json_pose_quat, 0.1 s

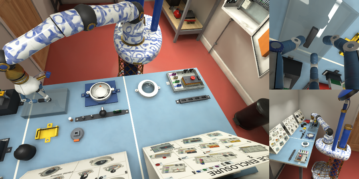R 522 -446 939, 0 1 -100, 99 15 0, 42, tips 0 -29 147, 25 14 147, -25 15 147. Base. Camera 846 -11 1542, -55 4 -84, -1 100 6
{"arm": {"position": [0.522, -0.446, 0.939], "rotation": [0.001, -0.650, -0.760, -0.003], "gripper": 0.042, "thumb": [0.000, -0.029, 0.147], "index": [0.025, 0.014, 0.147], "middle": [-0.025, 0.015, 0.147]}, "base": [0.000, 0.000, 0.000]}

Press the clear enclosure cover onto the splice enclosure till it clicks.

{"arm": {"position": [0.521, -0.452, 0.919], "rotation": [0.001, -0.644, -0.765, -0.003], "index": [0.025, 0.015, 0.147], "middle": [-0.025, 0.015, 0.146]}}
